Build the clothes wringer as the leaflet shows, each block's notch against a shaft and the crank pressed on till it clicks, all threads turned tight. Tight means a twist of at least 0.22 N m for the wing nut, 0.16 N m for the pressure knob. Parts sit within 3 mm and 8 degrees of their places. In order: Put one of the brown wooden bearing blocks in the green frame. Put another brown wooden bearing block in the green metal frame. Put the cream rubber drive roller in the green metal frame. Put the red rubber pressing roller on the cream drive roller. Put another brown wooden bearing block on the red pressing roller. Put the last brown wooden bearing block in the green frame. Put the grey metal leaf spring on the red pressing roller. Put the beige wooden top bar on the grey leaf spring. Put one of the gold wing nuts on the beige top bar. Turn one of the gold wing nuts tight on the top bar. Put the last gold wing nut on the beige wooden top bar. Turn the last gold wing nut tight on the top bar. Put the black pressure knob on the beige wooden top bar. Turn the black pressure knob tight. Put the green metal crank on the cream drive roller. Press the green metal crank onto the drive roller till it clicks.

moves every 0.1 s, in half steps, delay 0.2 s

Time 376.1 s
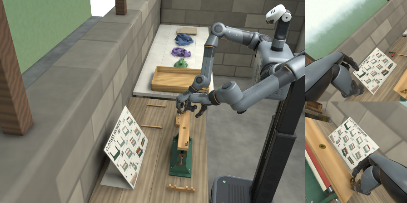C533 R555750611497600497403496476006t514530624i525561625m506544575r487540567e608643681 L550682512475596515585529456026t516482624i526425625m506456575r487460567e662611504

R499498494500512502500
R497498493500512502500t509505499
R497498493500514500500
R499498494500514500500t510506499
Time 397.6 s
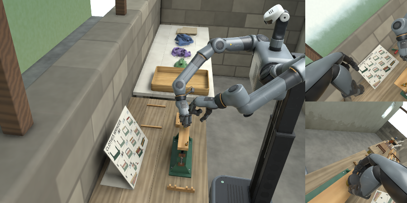C533 R555744572501600503526503404028t518520623i525566624m506565624r486543556e601655646 L555682503475596513588529462026t516482624i526425625m506456575r487460567e667613503

R510498510498504498500 L506502489e507506497 B506500520
R512498511498504498500e499480516 L507502487e507506497 B507500522
R512498511498506500500 L507502485502498500500e509508496 B507500523
R512498511500508500500t502532491i499490497m500491496 L507502485e509508496 B507500524
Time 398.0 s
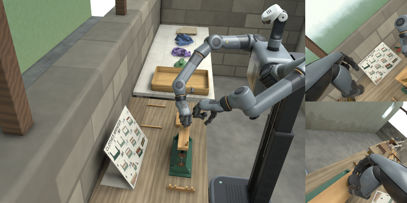C533 R555744571501600503527503404029t518520623i525566624m506564624r486543556e596651647 L558682497474596512590528467026t516482624i526425625m506456575r487460567e671614502

R514498511500508500500 L507502487e507506497 B507500526
R514498513498506498500 L507502487500498500500e507506497 B508500527
R514498513498506498500m500494497 L505504487e507506497 B509500527
R513500515498508500500 L502504488e504506499 B509500527
